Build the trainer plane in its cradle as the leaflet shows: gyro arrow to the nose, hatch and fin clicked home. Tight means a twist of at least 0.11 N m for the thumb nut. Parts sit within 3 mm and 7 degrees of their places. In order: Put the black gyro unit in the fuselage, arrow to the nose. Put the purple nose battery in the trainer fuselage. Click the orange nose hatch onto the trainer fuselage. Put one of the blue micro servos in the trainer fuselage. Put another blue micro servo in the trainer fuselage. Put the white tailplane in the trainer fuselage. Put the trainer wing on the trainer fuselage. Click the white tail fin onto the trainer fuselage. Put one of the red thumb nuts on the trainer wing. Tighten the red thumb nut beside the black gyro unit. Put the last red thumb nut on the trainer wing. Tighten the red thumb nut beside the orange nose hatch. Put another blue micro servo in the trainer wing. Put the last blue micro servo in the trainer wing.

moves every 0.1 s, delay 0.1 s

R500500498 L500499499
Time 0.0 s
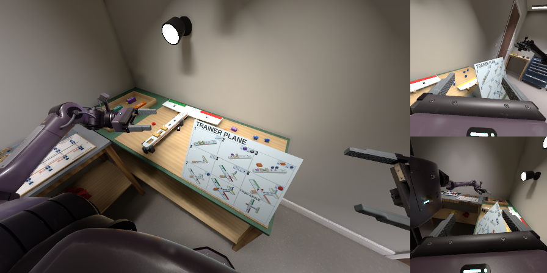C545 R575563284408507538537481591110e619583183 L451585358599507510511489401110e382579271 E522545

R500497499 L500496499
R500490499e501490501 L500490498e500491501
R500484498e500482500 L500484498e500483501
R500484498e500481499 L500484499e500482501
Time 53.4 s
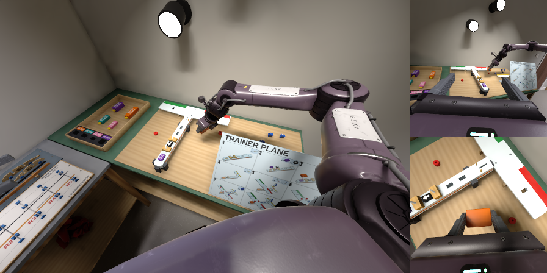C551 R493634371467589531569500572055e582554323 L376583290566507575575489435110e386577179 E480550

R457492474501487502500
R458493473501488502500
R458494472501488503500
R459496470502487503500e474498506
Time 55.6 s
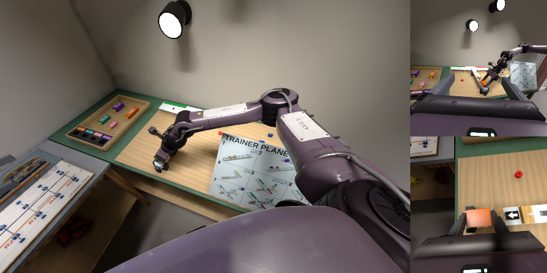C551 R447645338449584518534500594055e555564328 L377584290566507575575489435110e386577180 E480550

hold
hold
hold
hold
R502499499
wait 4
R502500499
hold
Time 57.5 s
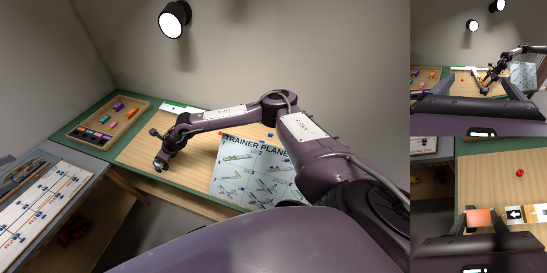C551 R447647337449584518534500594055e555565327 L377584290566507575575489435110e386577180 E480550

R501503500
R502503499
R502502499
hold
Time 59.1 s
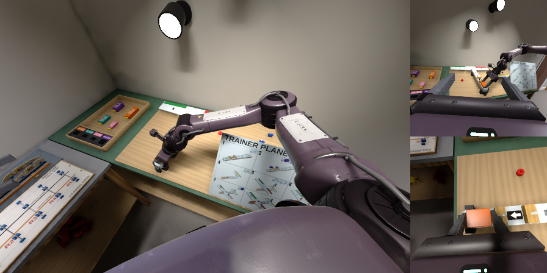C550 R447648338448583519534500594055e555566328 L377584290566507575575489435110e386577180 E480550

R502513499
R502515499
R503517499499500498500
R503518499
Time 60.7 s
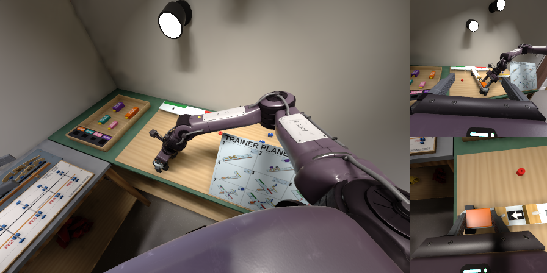C551 R447649337449584518534500594056e555566327 L377584290566507575575489435110e386577180 E480550

hold
hold
hold
R502499499
R502492499
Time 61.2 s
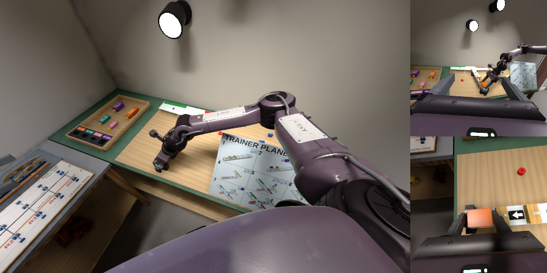C550 R447649337449584518534500594062e555566327 L377584290566507575575489435110e386577180 E480550

R502483499
R502475501500499500500
R505471505
R516470514500499499500
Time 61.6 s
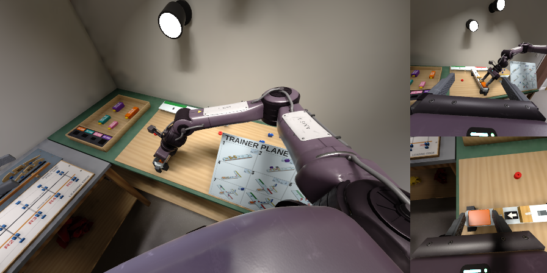C551 R448639338449584518533500594062e557561328 L377584290566507575575489435110e386577180 E480550

R528472524500499499500
R537482528499498499500
R543492528499498499500
R547500526
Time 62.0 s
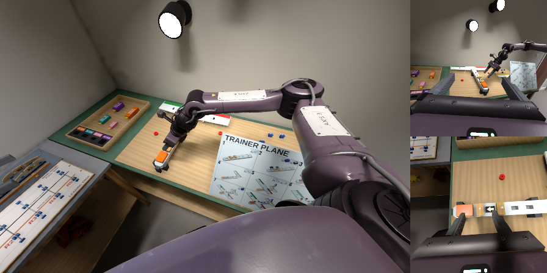C551 R463631350450585516531500595062e570556327 L377584290566507575575489435110e386577179 E480550

R548504524500499499500
R549507521500498499500e530497490
R550507518500498499500e529496489
R551507516500498499500
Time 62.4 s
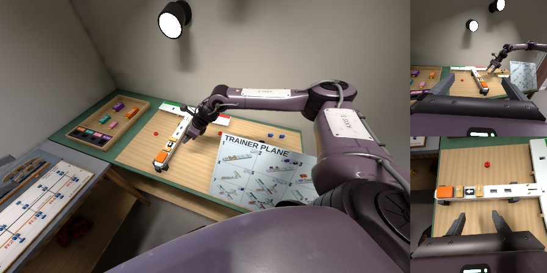C551 R484634359451586515529500596062e585555321 L376584290566507575575489435110e386577179 E480550

R552508515500498499500
R552508513
R552508512499498499500
R553508510
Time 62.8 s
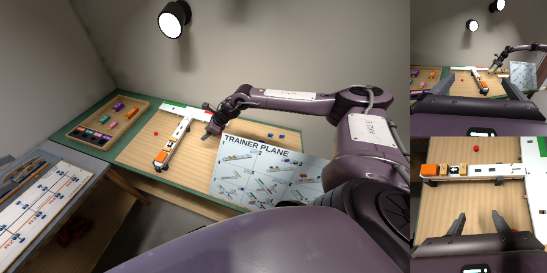C551 R506637366452587513526500597062e598555314 L376584290566507575575489435110e386577180 E480550

R553507509500498500500
R553507507500498500500
R553507506500498500500
R553507505500498499500
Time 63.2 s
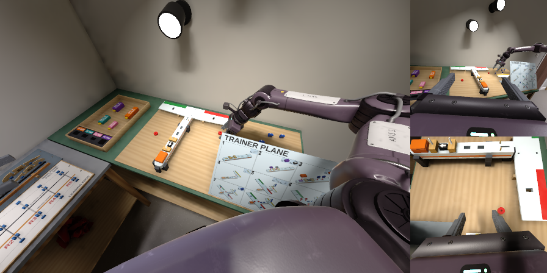C551 R526640369452587511523500597062e605555307 L376584290566507575575489435110e386577180 E480550

R553507504500498499500
R553507502500498500500
R554507501500498500500
R554506500500498500500
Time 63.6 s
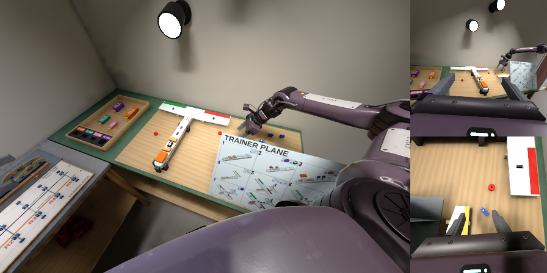C551 R553644371452587510520500598062e613555298 L376584290566507575575489435110e386577180 E480550

R553506499500498500500
R553507498500498500500e504498494
R550508497500498500500e502497498
R540509497500498500500
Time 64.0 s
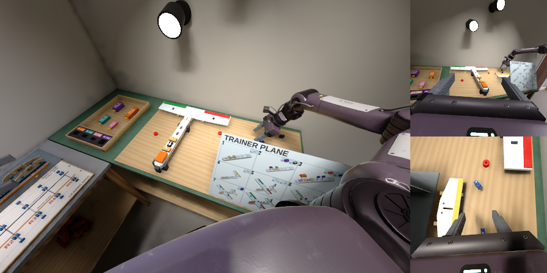C551 R573647370451587508517500599062e615555295 L376584290566507575575489435110e385577180 E480550

R527510497500498500500
R513506498
R503502499
hold
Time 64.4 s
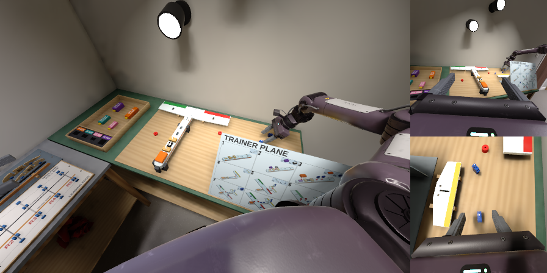C551 R583650370451587507514500599062e615555295 L376584290566507575575489435110e385577180 E480550

hold
hold
hold
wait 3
R499505499501501500469
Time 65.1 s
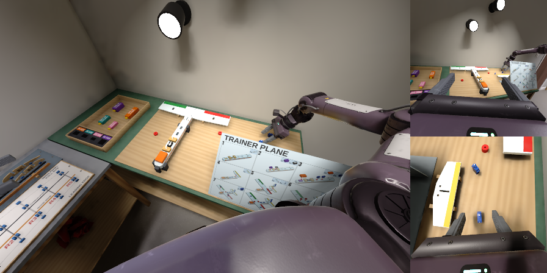C551 R583650370451587507515500599062e615555295 L376584290566507575575489435110e385577180 E480550

R498511499501502500500
R499515499
R500516500500501501500
R501513499
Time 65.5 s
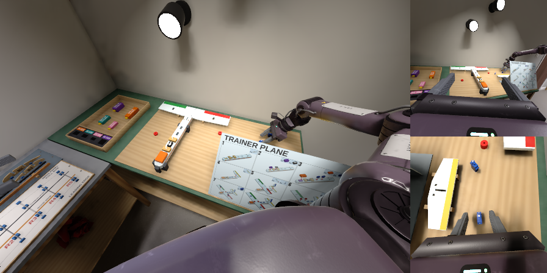C551 R582656370450586509517500599034e614557297 L376584290566507575575489435110e385577180 E480550

R500508499
R500503499
hold
hold
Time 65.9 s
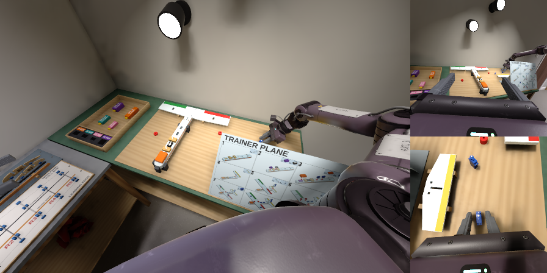C551 R582659370450586509517500599031e614558297 L376584290566507575575489435110e385577180 E480550

R500499499500500499470
hold
R500499499500500500500
hold
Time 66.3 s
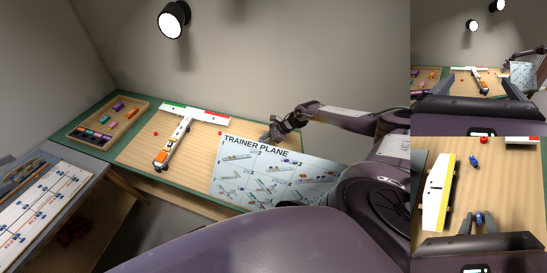C551 R582659370451587509517500599013e614557297 L376584290566507575575489435110e385577180 E480550

hold
hold
R501497499
R501491499
R499483500500502500500
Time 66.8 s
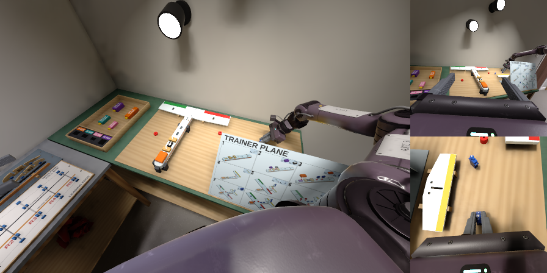C551 R582658370451587509517500599011e614557296 L376584290566507575575489435110e385577180 E480550

R497476501500506499500
R491470502499511497500
R481463505499515496500
R471461507499517495500
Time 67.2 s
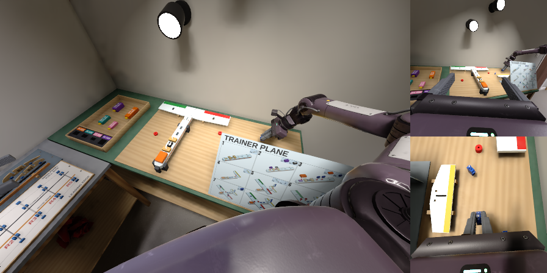C551 R579647371455588514529500596011e618554291 L376584290566507575575489435110e385577180 E480550

R464466508498517495500
R458472509498518496500
R454478509498518497500
R452482508498518498500
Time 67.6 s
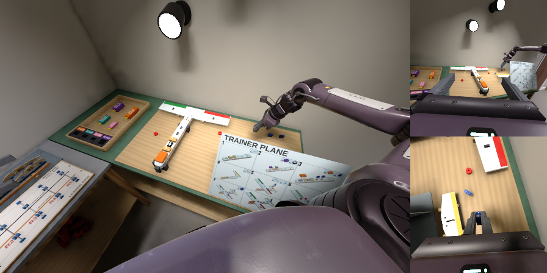C550 R563633375466591522554499584011e616553294 L376584290566507575575489435110e385577180 E480550

R451486507498518498500
R450489505499518499500e475493530 Le498499501
R449493504499518499500
R450495504499519499500
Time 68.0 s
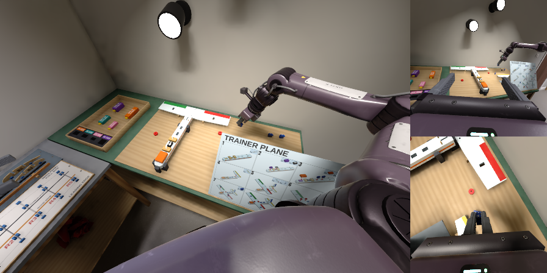C551 R541627378475593528574499567011e606550306 L376584290566507575575489435110e386577180 E480550

R450498503500519500500
R450501503501519501500
R450502503501519501500
R451504501501518501500
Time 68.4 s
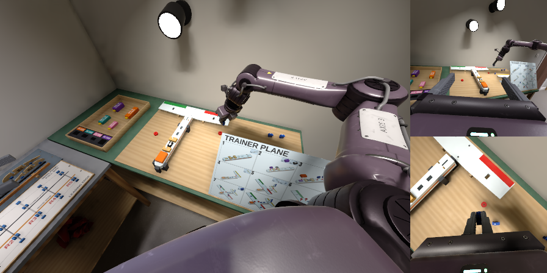C551 R518627380484593534590499543011e589550319 L376584290566507575575489435110e386577179 E480550

R452506500502518501500e448500522
R453508500503518501500
R454508500503518501500
R455510498503519500500
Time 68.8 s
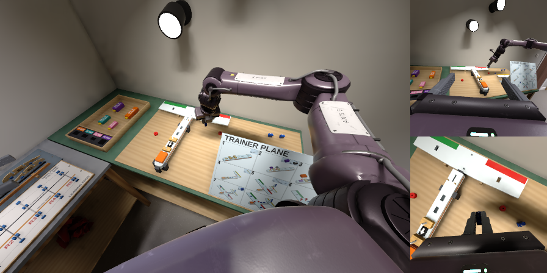C551 R497630380494592539599500517011e566552327 L376584290566507575575489435110e386577179 E480550

R456512498504519500500
R457513497505518500500
R459515496505517500500
R463514495505516500500
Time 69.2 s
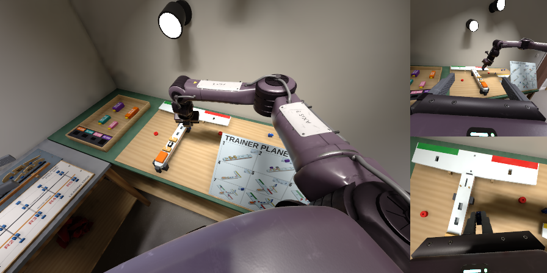C551 R479635380504590544600499492011e545555328 L377584290566507575575489435110e386577179 E480550

R469513496504514500500
R478510496503511500500
R487507497503508500500
R495505498502505500500
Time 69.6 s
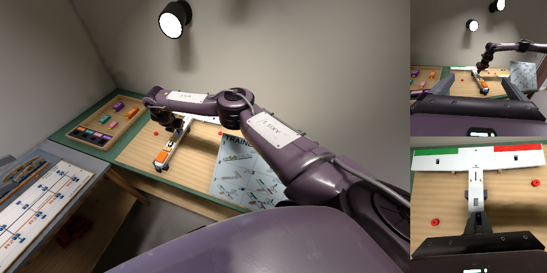C551 R465641379515587547596500471011e522561321 L377584290566507575575489435110e387577179 E480550

R500503499
R502502499
R502502499
hold
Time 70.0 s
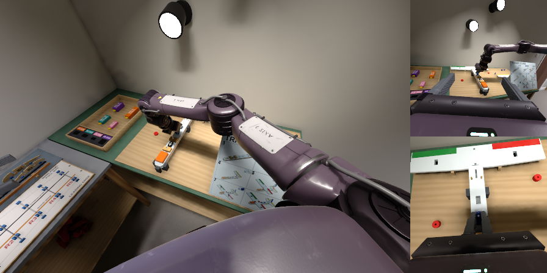C551 R463644378517586548594500466011e517562318 L377584290566507575575489435110e387577179 E480550

hold
hold
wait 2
R503499499
hold
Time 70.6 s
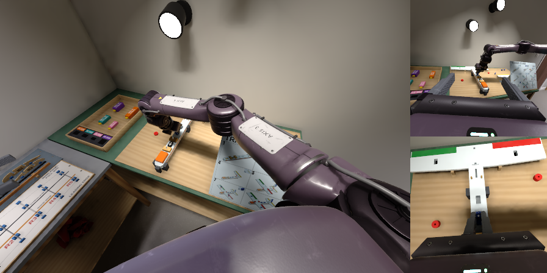C551 R463644378517586548594500466011e517563318 L377584290566507575575489435110e387577179 E480550

hold
hold
hold
R502499499
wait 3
R503500500
R503501500
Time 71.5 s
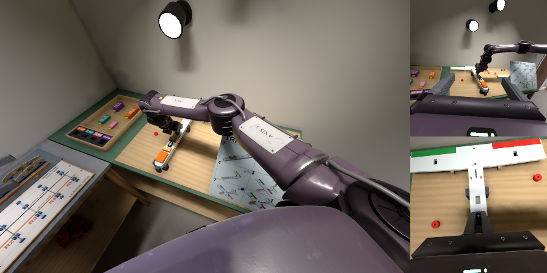C551 R464644379517586548594500466011e518563318 L377584290566507575575489435110e387577179 E480550

R502502500
R502502499
hold
R501501499500500500500
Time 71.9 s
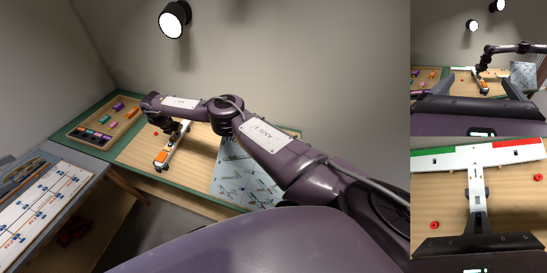C551 R464645379517586548594500466011e518563318 L377584290566507575575489435110e387577179 E480550

R501502499
R502503498
R502505498
R502499500500500500500
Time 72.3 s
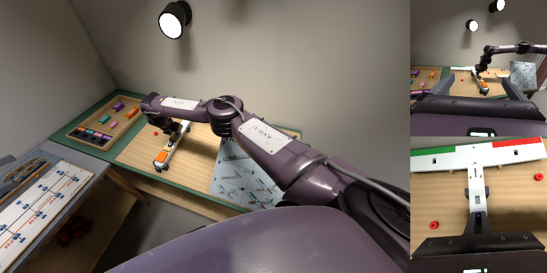C550 R464647379517586548594500466011e517564318 L377584290566507575575489435110e387577180 E480550

R502494500500500500500
hold
hold
hold
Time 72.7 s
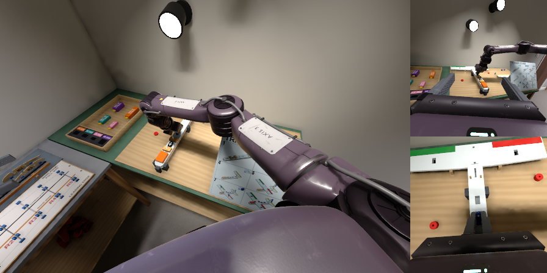C551 R464645379517586548594500466011e517563318 L377584290566507575575489435110e387577179 E480550

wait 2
R502500498
R502501498
R502503499499500500500
R502504499
R502505499
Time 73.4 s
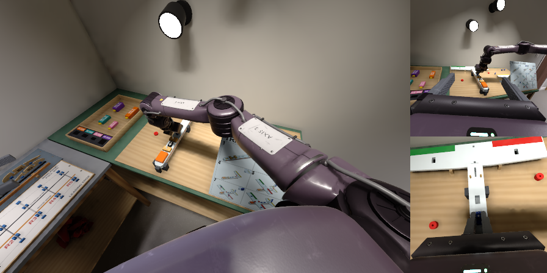C551 R464646379517587547594499466011e517564317 L377584290566507575575489435110e387577179 E480550

R502505499
R502504499
R502504499
hold
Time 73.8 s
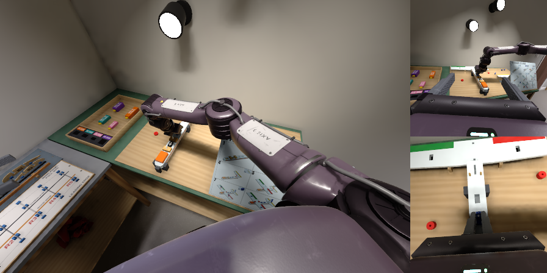C551 R464649379517587547594499466011e516565317 L377584290566507575575489435110e387577179 E480550

hold
hold
R502501498500500500519
hold
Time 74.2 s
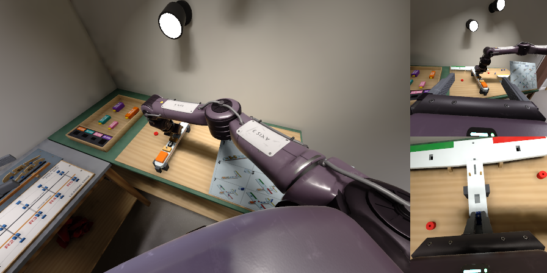C550 R464649379518586547594499466011e516565317 L377584290566507575575489435110e387577180 E480550

hold
hold
hold
hold
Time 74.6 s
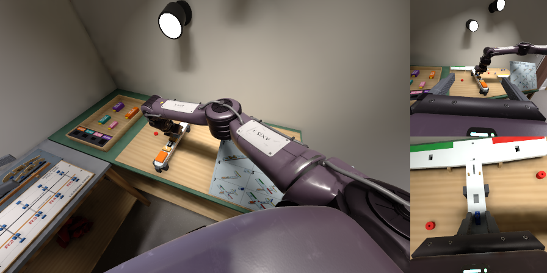C550 R464649379518586547594499466030e516565317 L377584290566507575575489435110e386577180 E480550

R501497500
R501489499
R505482500500498500500
R512480501500495500500
R522480504501491500500
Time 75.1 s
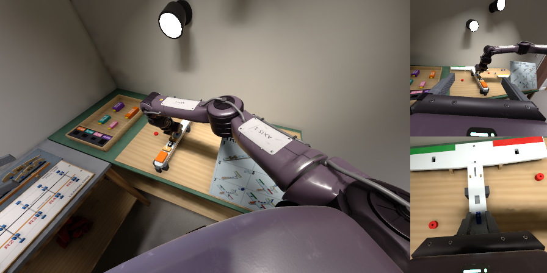C551 R465644379517586548595499469030e522562320 L377584290566507575575489435110e387577179 E480550

R536483506501486500500
R546486507501483500500
R550490506500483500500
R550493505500483500500
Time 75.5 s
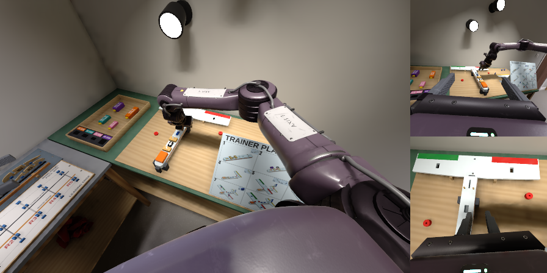C551 R481637382506585552599499490030e550556328 L377584290566507575575489435110e387577179 E480550

R549495504501483501500
R549497503501483501500
R550498504501483500500e561493485
R550499504501483500500e556492480
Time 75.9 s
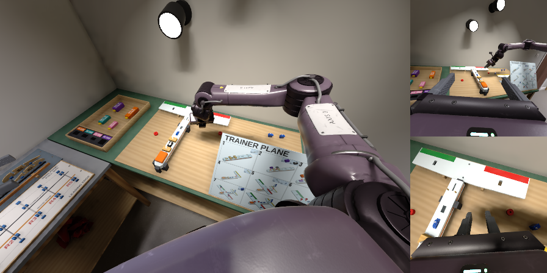C551 R502635384492585552599500516030e579553324 L376584290566507575575489435110e386577179 E480550

R550500503501483500500e553496476
R550501502501483501500
R550502502501483501500
R550503502501483500500
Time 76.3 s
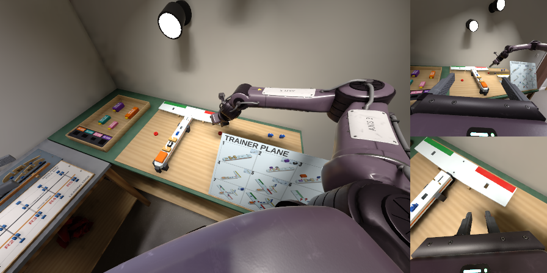C551 R523636385478584550592500540030e601552311 L376584290566507575575489435110e386577179 E480550

R550504501501483500500
R550504500501483501500
R550505499501483501500
R550505499501484501500
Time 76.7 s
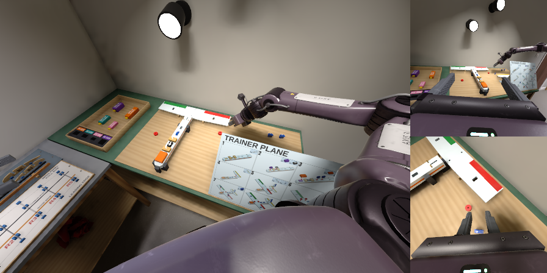C551 R545638386465583544578500562030e613553298 L376584290566507575575489435110e386577180 E480550

R550506499501484501500
R549507499501483501500
R549508498500483501500
R549509497500483501500
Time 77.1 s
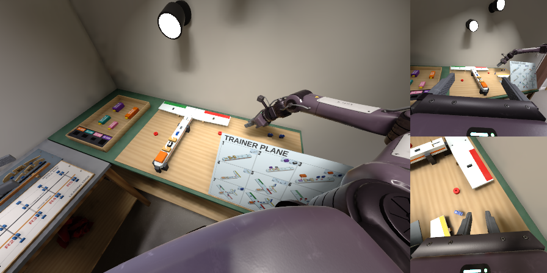C550 R567641386454582535560500580030e616554294 L376584290566507575575489435110e385577180 E480550

R549509497501483501500
R548510496501483501500
R548512495500483501500
R542512496500485501500e477505528
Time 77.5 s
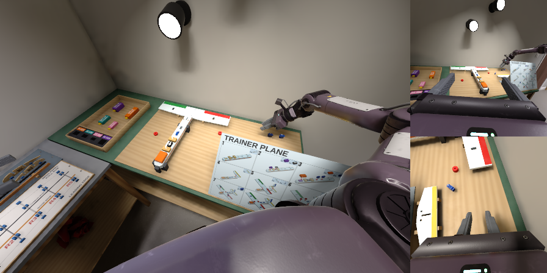C550 R588645385445581522537500593030e611556300 L376584290566507575575489435110e385577180 E480550

R531511497501488501500e479508523
R518507497501492500500e485510515
R507504497500496500500
hold
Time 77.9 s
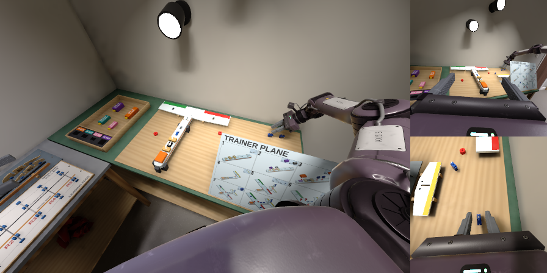C551 R600650383441580513522500598030e605559307 L376584290566507575575489435110e385577179 E480550

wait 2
R500499499
hold
R498499499
hold
